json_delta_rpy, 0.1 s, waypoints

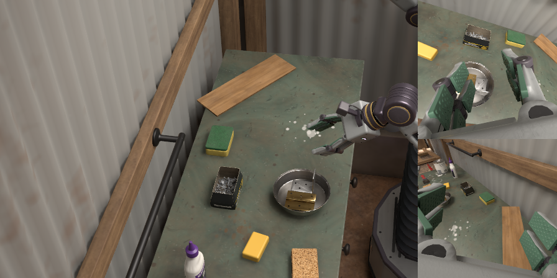R 564 -90 315, 48 81 -34, 73 -58 -35, 112. L 462 444 232, 75 -9 -65, 29 -84 45, 52. Camera 364 1656 1434, 21 -68 -70, -97 -23 -8

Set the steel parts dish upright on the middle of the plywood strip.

{"right": {"position": {"x": -0.2, "y": -0.1, "z": -0.2}, "rotation": {"roll": 0.1, "pitch": -0.1, "yaw": 0.0}}, "left": {"position": {"x": -14.3, "y": 17.2, "z": -50.0}, "rotation": {"roll": -0.9, "pitch": 4.0, "yaw": 3.1}, "grip": 0.35}}
